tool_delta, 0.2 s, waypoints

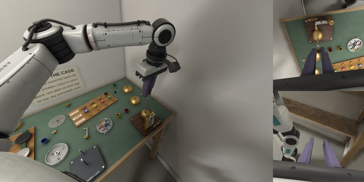R 213 659 18, -78 46 44, 49 0 87, 30. L 49 304 352, -9 99 12, -78 0 -63, 15. Base. Camera 1361, 0 64 77, 100 0 0

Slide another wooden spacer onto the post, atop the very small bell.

R500500500 L505501504500500500486 B500500500
